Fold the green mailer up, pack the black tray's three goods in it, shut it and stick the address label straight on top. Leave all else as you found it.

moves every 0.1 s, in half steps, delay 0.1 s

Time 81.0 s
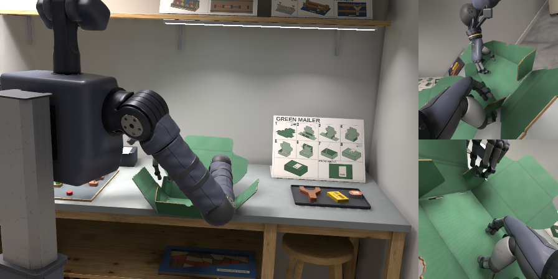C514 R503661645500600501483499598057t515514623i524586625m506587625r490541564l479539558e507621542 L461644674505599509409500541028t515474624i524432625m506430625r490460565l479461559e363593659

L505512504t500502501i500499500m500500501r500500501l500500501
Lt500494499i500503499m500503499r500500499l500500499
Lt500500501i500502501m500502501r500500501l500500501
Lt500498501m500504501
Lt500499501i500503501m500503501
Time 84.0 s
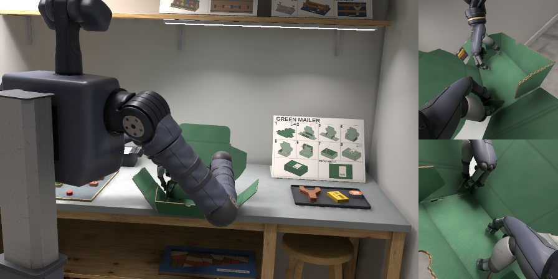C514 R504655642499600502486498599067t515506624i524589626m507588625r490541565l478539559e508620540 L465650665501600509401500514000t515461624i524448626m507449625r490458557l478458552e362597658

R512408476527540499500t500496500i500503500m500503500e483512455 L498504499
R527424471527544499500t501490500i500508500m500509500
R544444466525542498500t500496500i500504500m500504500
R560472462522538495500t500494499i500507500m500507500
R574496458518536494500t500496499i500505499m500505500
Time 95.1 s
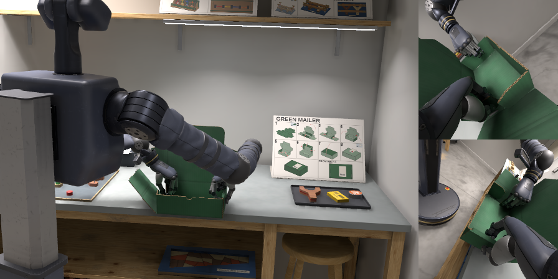C514 R516653643504600500402504519009t516536622i523559623m506560620r489545557l478541551e518599568 L464656662501600509401500513000t517461624i524448626m506451623r490457556l478458551e361600656

R499506502502502517500
R502506501500502518500
R502506501500504518500i499494498
R502506501500504518500t500532483
R502506501500502518500t501537481i498488497m499489496
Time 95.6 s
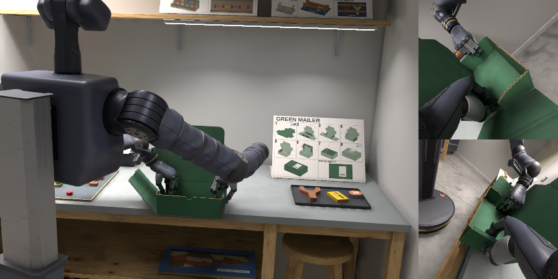C514 R516653643492600502402492519009t516536623i523559623m506560620r489545557l478541551e517599570 L463656662502600509401500513000t517461624i524448626m506451623r490457556l478458551e361600656

R502506501500502518500
R502506501500504516500
R499506502498504512500t502538480i499489495
hold
R499508502499502504500
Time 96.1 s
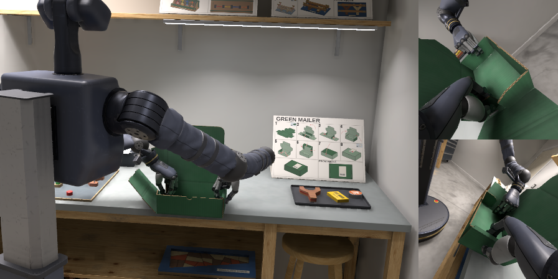C514 R517653643481598504404480519008t515536623i523558624m506559622r489545557l478542551e516599572 L463656662502600509401500513000t517461624i524448626m506451623r490457556l478458551e361600656

Ri498490496
hold
hold
R496508502495502491500
R493508502492502478500
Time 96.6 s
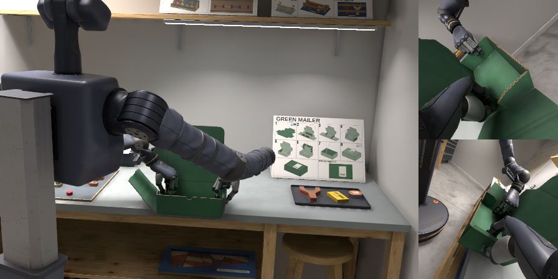C514 R517653643481598505404481519007t515536623i523558624m506559622r489545557l478542551e516599572 L463656662502600509401500513000t517461624i524448626m506451623r490457556l478458551e361600656

R490510502492502475500t502537480i499489495m499489493
R490512502492502475500
R490512502492502472500
R490512502493502474500
R492510504496502489500i499492497m500491496
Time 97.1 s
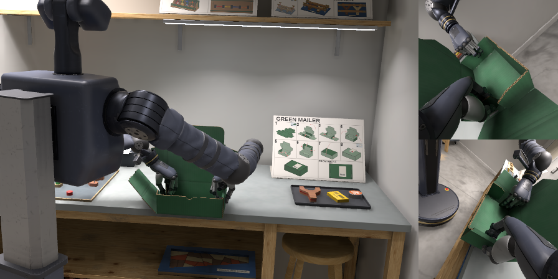C514 R517653643507600499402507520004t514538623i523556622m505558619r489544555l478542551e518599568 L463656662501600509401500513000t517461624i524448626m506451623r490457556l478458551e361600656

R496508502499500507500
R497508503501500514500
R499508502500500516500
R499508502502502517500i499493498m500492497
R500508503500502518500
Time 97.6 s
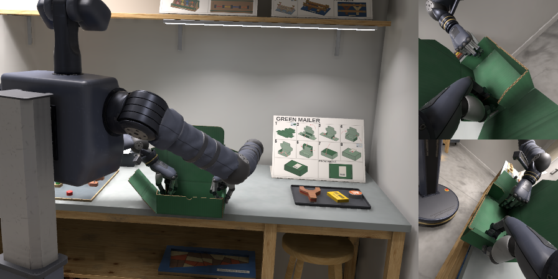C514 R516653643502600500402502519004t514537623i523555622m505557619r489545557l478542551e518600568 L463656662502600509401500513000t517461624i524448626m506451623r490457556l478458551e361600656

R500508503500502518500
R500508503500502518500 Lt502460477m499512493
R502508501500504518500
R502508501502504520500
R502508501502504520500r500499499
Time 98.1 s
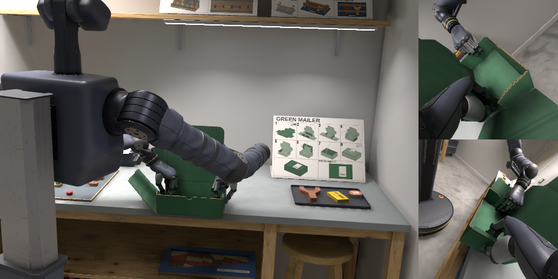C514 R516653643489599503402489519004t514537623i524555623m505557621r489545558l478542551e517599570 L463656662501600509401500513000t517461624i524448626m506451623r490457556l478458551e361600656

R502508501500502518500
hold
R499508502498504509500i498493497m501491495r500499499
hold
Rm500491494
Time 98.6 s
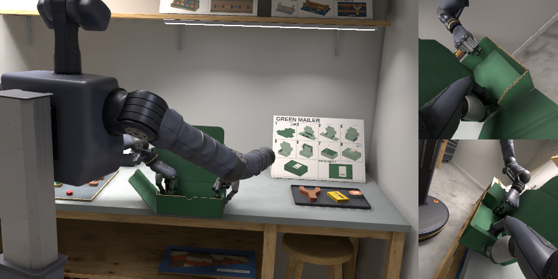C514 R517653643481598505404480518004t514537623i523556623m506557621r489546559l478542551e516599572 L463656662501600509401500513000t517461624i524448626m506451623r490457556l478458551e361600656

R497508503496502502500
R497508503494502495500
R496510502493504486500
R496512502493504481500
R496514502493502481500i499492496m500490494
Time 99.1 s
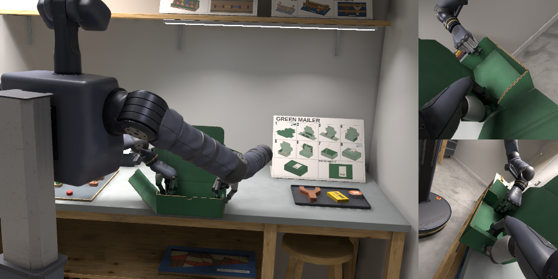C514 R517653643489599504403488519004t514538623i523556623m505558621r489545558l478542551e517599570 L463656662501600509401500513000t517461624i524448626m506451623r490457556l478458551e361600656

R496518502493502486500t502535481r501499499
R496522502494502492500r501499499
R499528502494502495500i498492497
R499532502t506536479i497488495m499493498r500499500
R499532502493502499500
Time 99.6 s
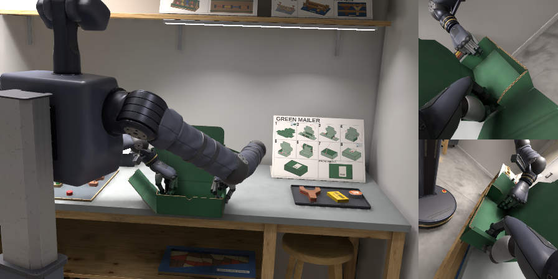C514 R517653643500600502402499520004t515538623i523556623m506557620r490544555l478542551e518600568 L463656662502600509401500513000t517461624i524448626m506451624r490457556l478458551e361600656

hold
hold
R500536500494502498500t504531485i499492497m500496499
R499542502492502494500t503526488i499494498m500499500e496502502
R497546500491502492500t502522491i499496499m501500501
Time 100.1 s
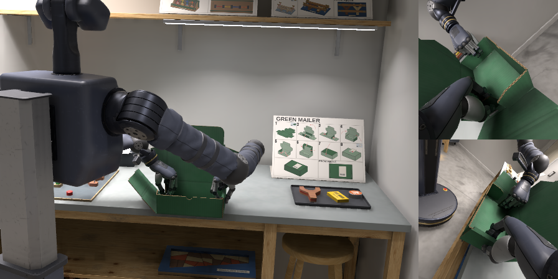C514 R517653644503600503402502519004t516538623i523556623m505557621r490544554l478542551e518600568 L463656662502600509401500513000t517461624i524448626m506451624r490457556l478458551e361600656

R497550500491502492500t502519492i499497499m500502501 L508504499
R498554499491504492500t501517493i500498499 Lt502461477m498513491
R498556499488504493500t501516494m500502501
R500556497t500516495i500499500
R503552497489502501500t500516494m500502500
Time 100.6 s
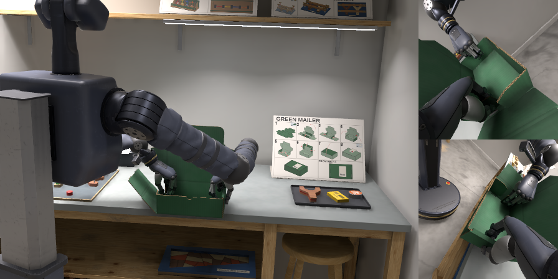C514 R516654644513599502403512520008t516535624i523556623m506560622r490543552l478542551e519599567 L463656661502600509401501513000t516461624i523448626m507451623r490457556l478458551e361600655

Rt501517494i500501500m500501500
Rt501517494i500501500m500501500
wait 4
Rt500516495
Rm500501501
hold
Rm500501500
hold
hold
R505550494t501515495i500501500
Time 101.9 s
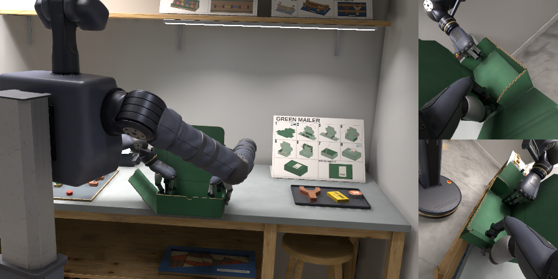C514 R516655644514599502403513520011t516533624i522556623m506563623r490542551l478542551e518600567 L463656661502600509401501513000t516461624i524448626m507451623r490457556l478458551e361600656

R505552494 Li494522489m498513492
R508552494489502504500i500501501
Rm500501501
Rt501515496
R508508506499500502500 L508506506
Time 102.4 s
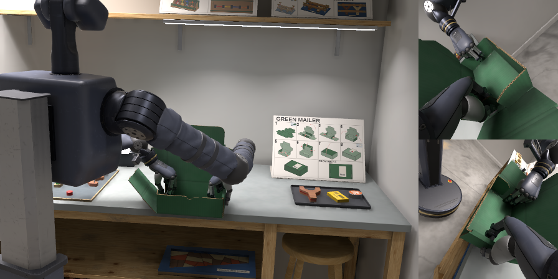C514 R515656645515599502403515519013t516532624i522558624m506563623r491542551l478542551e518600568 L463656661502600509401501513000t516461624i524448626m506451623r490457556l478458551e361600656

hold
hold
L503502500500500500500
hold
hold
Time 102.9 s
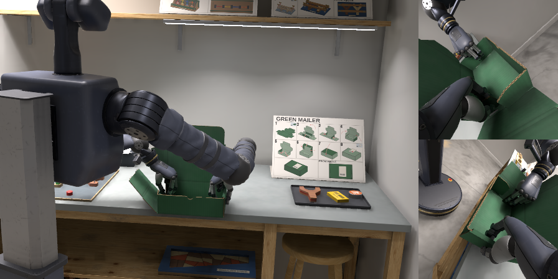C514 R516655645516599503403515519012t516534625i522558624m506564624r490543553l478542551e519600567 L463656662502600509401500513000t517461624i524448626m506451623r490457556l478458551e361600656

hold
hold
R498542490491504505500 L504504495t502463480i494520490m499511494
R496566483484506507500 L504504493t500470486i495516493m499508497l500500499
R497568482484506507500 Lt499475489i496514494m500505498
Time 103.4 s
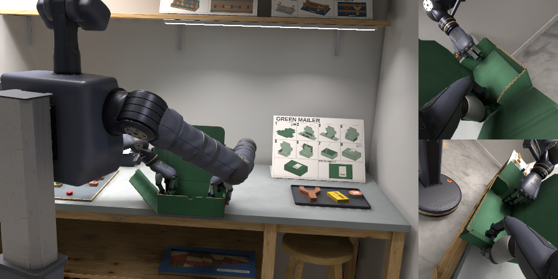C514 R516656645515599502403514519015t515531625i522558624m506564624r490543552l478542551e518600568 L463656662502600509401501513000t516461624i524448626m506451624r490457556l478458551e361600656

R506558487 Lt499479491i497512495m500504498
Rt503522494 L509510502t500481493m500504498
R513548487491504508500 Lt499483494i498510496
R511538491 Lt499484494i498509496m500503498
Lt499484494i498508497
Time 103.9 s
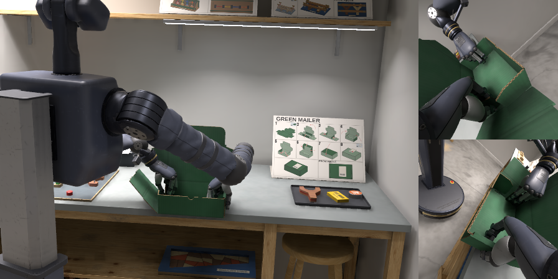C514 R515660644516599498403516518020t513526625i522558624m506564624r490544555l478542551e517601569 L463656661502600509401501513000t515462625i524449626m506450624r490457556l478458550e361600655

Lt499485495i498507498m500502499
L507506501
hold
Lt500486495i498507497
hold
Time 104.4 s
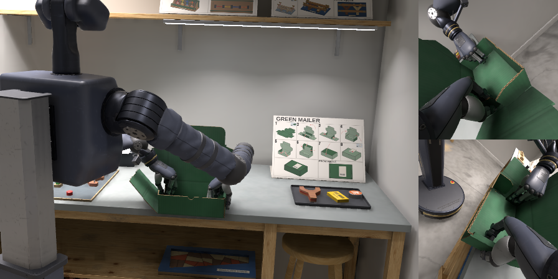C514 R515660644516599498403516518020t513526625i522558624m506564624r490544555l478542551e517601569 L463656661502600509401501513000t515463625i524449626m506450624r490457556l478458550e361600655

Li498505498
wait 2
Lt501485495
hold
R509530492t504527493i500498499m500498499r499499501
R508520491495506509500t506539485i499492496m500491496r500498502l500500501
R506510492497506510500t508549477i498487494m500487494r500499501
R505500494497506513500t509548476
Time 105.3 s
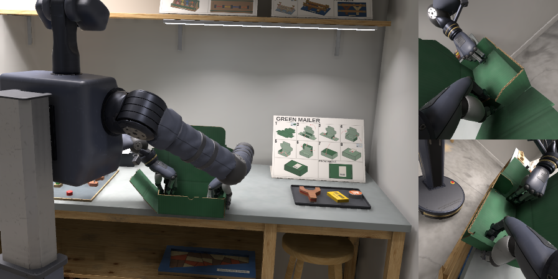C514 R515660644516599497403516518016t512527625i522555623m506561622r490544556l478542551e517601569 L463656661502600509401501513000t515464625i523450625m506451624r490457556l478458550e361600655

R502490494l501500500
R500482497500506513500i500498499m500499500
R499476502500506513500t508547476m500501501l500500499 Lt503485495
R496480505
Rt505546476r499499499
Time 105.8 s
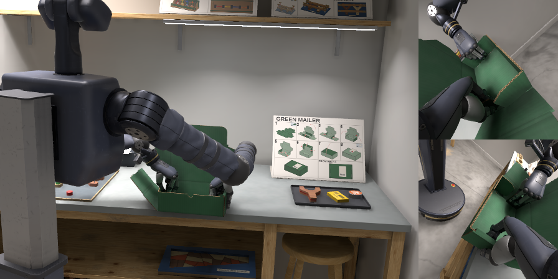C514 R516657642513599495403514518005t515529625i521547619m506551618r490545558l478542552e518600568 L464655662502600509401501513000t514464625i523451625m506450624r490457556l478458550e361600656

hold
hold
hold
R496492507
hold
Lt505484495i500502499m500503498
